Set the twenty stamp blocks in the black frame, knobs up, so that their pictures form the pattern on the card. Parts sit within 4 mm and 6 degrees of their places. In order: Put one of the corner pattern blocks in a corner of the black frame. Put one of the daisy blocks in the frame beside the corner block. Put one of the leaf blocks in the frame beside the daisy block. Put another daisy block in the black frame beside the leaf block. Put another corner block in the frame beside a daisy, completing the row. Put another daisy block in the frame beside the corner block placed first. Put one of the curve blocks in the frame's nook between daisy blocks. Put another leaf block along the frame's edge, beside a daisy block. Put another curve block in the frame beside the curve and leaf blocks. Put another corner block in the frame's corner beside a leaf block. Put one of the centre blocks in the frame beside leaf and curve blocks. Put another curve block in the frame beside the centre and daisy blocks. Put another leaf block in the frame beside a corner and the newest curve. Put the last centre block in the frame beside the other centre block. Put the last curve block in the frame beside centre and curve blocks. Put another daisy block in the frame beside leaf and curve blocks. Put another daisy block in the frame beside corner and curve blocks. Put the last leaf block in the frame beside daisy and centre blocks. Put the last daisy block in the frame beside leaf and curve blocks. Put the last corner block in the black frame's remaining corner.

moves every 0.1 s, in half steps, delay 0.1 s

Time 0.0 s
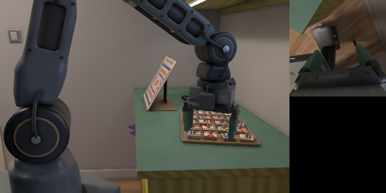C515 R540566390500600500586500449095e467477371

hold
R500496500
R500486500e500486500
R500470500e502468501
R500458500e500458500
R500450500e497458500
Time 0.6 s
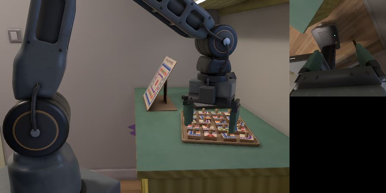C515 R540561390500600500586500449095e467473371

R500450500e496458499
R500454500e498460499
R500462500e500460500
R500460500e500460500
R500462500e500460500
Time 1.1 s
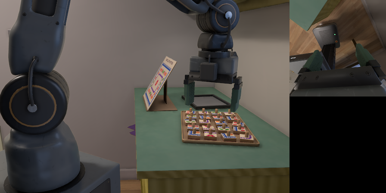C515 R540549390500600500586500449095e466462371

R500462500e502460501
R500460500e502460501
R500460500e500460500
R500462500e502460501
R500470500e506460502
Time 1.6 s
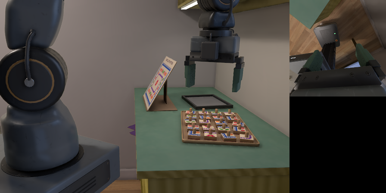C515 R540538390500600500586500449095e466451371

R500484500e506472502
hold
hold
hold
hold
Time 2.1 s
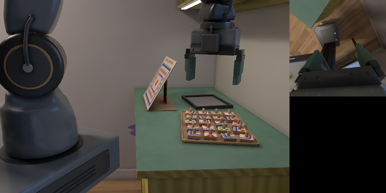C515 R540535390500600500586500449095e467445372

hold
B500500503
B499500510
B497500522
B496500535
R499500502 B495500545
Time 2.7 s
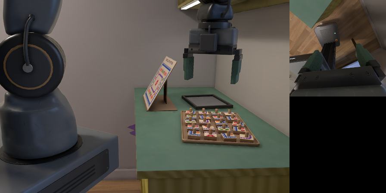C515 R538535392500600500588500452095e466445372

B493500554
B492500561
B492499568
B491499572
B491499575
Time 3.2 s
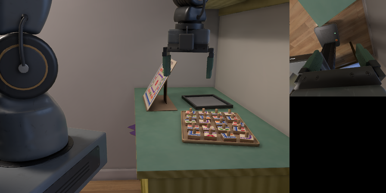C515 R526535409500600500596500472095e460445373

B491499577
B491499577
B490499575
B491499572
B492499566
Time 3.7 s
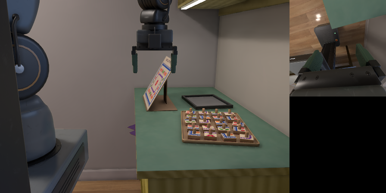C515 R505535426500600500600500500095e452445373

B493499558
B494500550
B495500541
B496500531
B497500519
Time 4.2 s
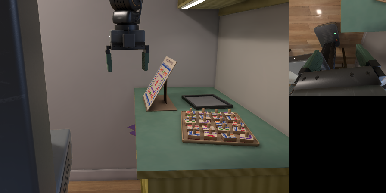C515 R487535434500600500598500522095e446445371

B499500508
R502500500 B503500501
B508500499
B513500500
B518500501
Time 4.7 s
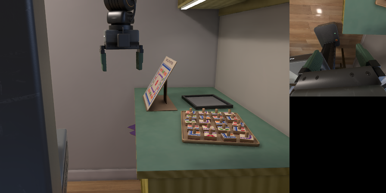C515 R484535436500600500597500525095e445445372

B523500501
B529500502
B534500502
B539500502
B543500502
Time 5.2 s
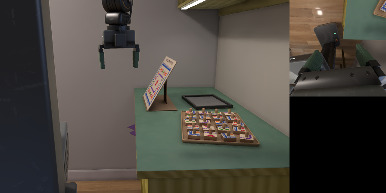C515 R480535450500600500597500525095e442445385

B547500502
B552500502
B556500502
B559500503
B562500503
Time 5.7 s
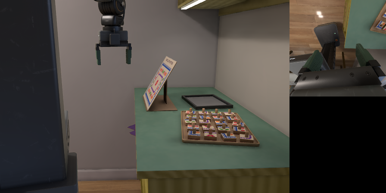C515 R472535476500600500597500526095e434445411

B565500502
B569500502
B570500502
B571500503
B572500503
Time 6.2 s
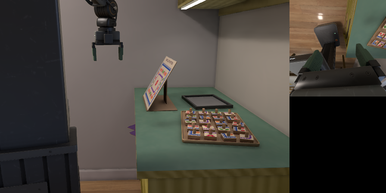C515 R462535511500600500596500527095e424445446

B574500503
B573500502
B574500502
B574501503
B572501503
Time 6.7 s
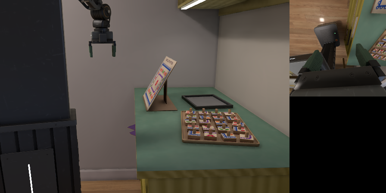C515 R450535550500600500596500527095e413445485

B571500501
B569500499
B568500501
B565500503
B562500502
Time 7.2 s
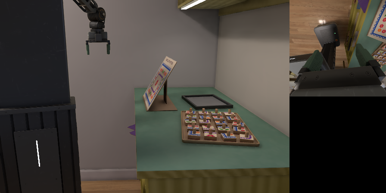C515 R438535588500600500596500528095e401445522

B558500502
B554500502
B551500502
B546500502
B543500502
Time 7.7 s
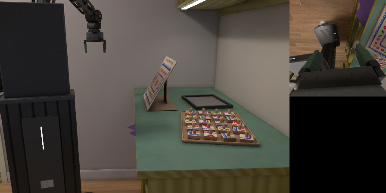C515 R428535618500600500596500529095e392445552

B538500501
B533500501
B528500501
B523500501
B517500500
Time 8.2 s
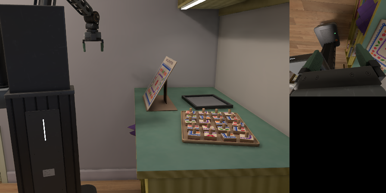C515 R421535637500600500596500529095e386445571

B511500500
B505500500
B502500498
B502500494
B503500488
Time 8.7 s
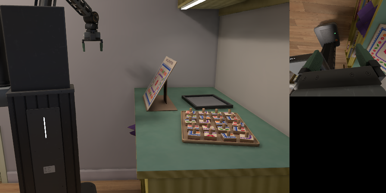C515 R419535643500600500596500530095e384445576

B504500482
B506500476
B508500470
R500500500 B509500465
B510500461
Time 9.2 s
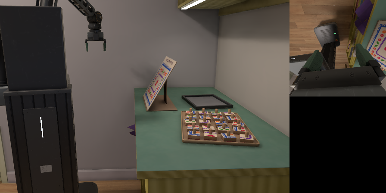C515 R425535642500600500597500522095e385445579

B512500456
R502500502 B514500451
B515500445
B516499441
B517499437
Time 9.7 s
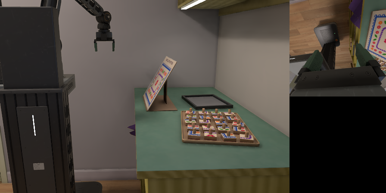C515 R440535639500600500600500505095e389445584

R500500500 B518499433
B519499430
B520499426
B521499423
B522498420
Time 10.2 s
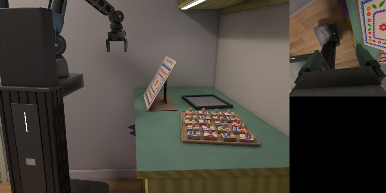C515 R460535631500600500598500480095e397445590

B522498418
B522498418
B523498417
B523498416
B523498416
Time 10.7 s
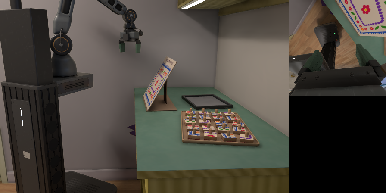C515 R480535614500600500587500450095e408445595

B523498416
B523498415
B523498415
B523498418
B523498420
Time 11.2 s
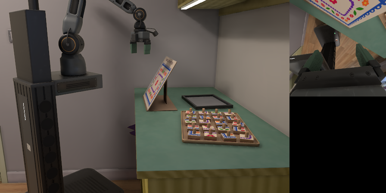C515 R495535591500600500566500425095e420445596

B522498421
B521498423
B520498426
B519498429
B518498434
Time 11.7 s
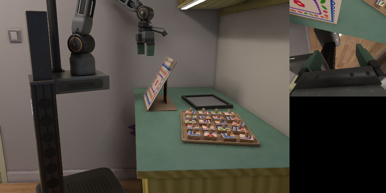C515 R501535566500600500541500409095e431445594

B518498437
B517498441
B515499446
B514499450
B513499453
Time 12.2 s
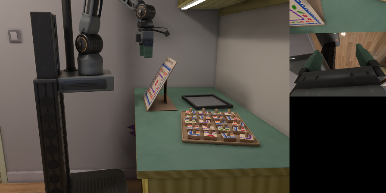C515 R501535546500600500518500402095e439445589

B511499457
B509499464
B508499469
R501500502 B507499474
B505499479
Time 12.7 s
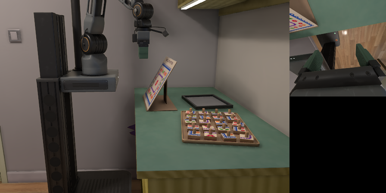C515 R498535534500600500503500400095e444445586

B504499486
B502499492
hold
hold
R517504500500490500460 B500500500
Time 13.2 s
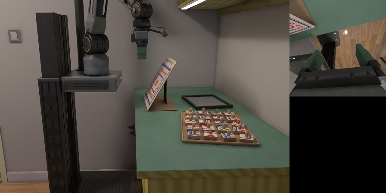C515 R497535530500600500499500400095e445445585

R539510500500478500460
R561518498500468500460
R576522496500458500500
R589524497500452500460
R600526498499446498460
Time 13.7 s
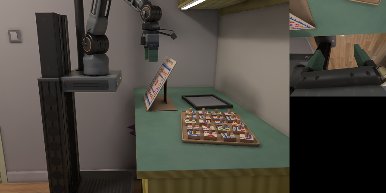C515 R509538530500600500522500402080e453448579

R604528498499444498460
R604530496500444500466
R604530496500444500500
R602530497499444498500
R600534498499442498500
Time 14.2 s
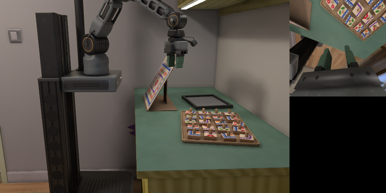C515 R537546529499600500567501426035e473460571

R597542496499444498500
R594554498499444498500
R583562498499446498500
R561566498499452498500
R540566497500460500500
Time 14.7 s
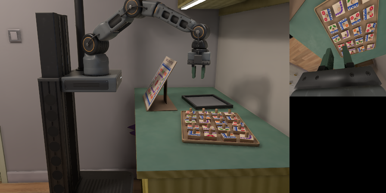C515 R562559529500600500596500471028e492480566

R523554498502472499500
R510538498501482497500
R504520499499490498500
R500510500
hold
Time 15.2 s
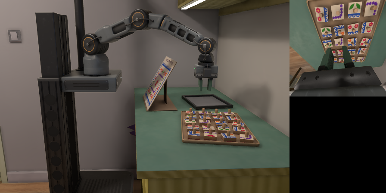C515 R568572528500600500600500495028e498492565

hold
hold
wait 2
B504500503
B513500511
B521500520
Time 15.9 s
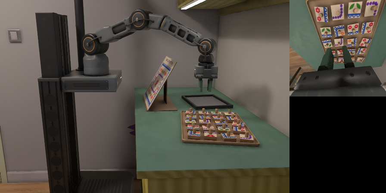C515 R569572528500600500600500495028e498492565

B521501523
hold
hold
R495498497
hold
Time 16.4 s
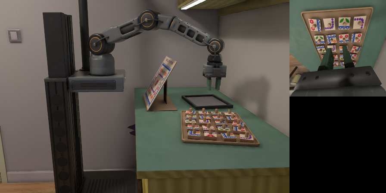C515 R579572537500600500600500500028e507492569

hold
hold
hold
hold
hold
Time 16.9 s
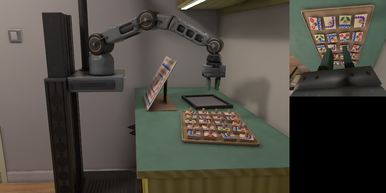C515 R579572535500600500600500499028e507492568

R488510496511500501500
R476524491521502499500
R470546487529504499500
R469562489534504499500
R477568493534502499500
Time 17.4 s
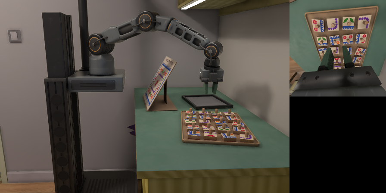C515 R575578534501599514600500498028e506495564

R487566498534502499500
R494554502527502499500
R499536503519502500500
R499520503
R498510501
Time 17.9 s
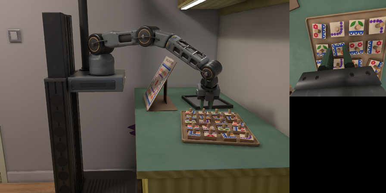C515 R571593533501592540600500496028e506512556

hold
hold
R502500499
hold
R500500500
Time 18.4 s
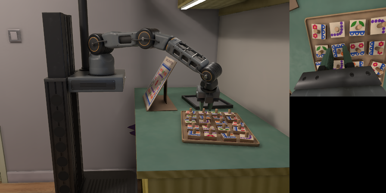C515 R571595533502591540600500495028e506514556

hold
hold
R499510498
R497522499
R498528501
R500528500
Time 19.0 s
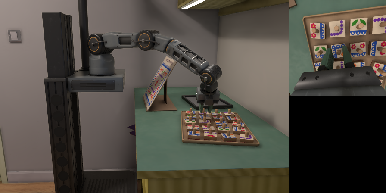C515 R571598533501591540600500496028e506516555

R500520500
R500514500
hold
hold
R500500500
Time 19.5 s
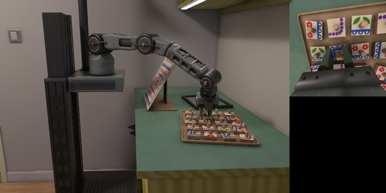C515 R571602533502591540600500495028e506520555

hold
R500500500502500499472
hold
hold
hold
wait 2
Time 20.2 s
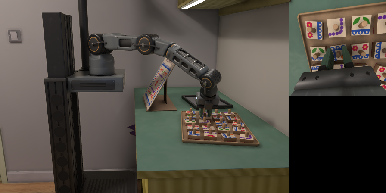C515 R571602533502591541600500495022e506520555

hold
hold
R500496500
R500480500
R501460502500502500500
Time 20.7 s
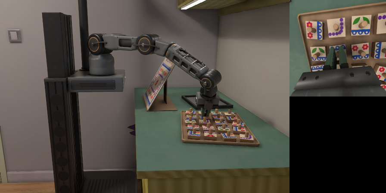C515 R571601533502591541600500495011e506520555

R503440509500512500500
R508432525500520500500
R520448559500528500500
R529476592500534500500
R534494607501534502500
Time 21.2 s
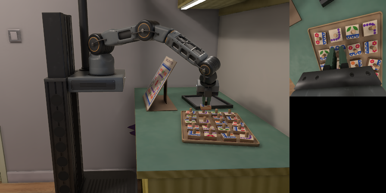C515 R573588540508591540598500481011e505502559

R534498607500534500500
R536498606500536500500
R534498607500536500500
R535500609500534500500
R536500606500534500500
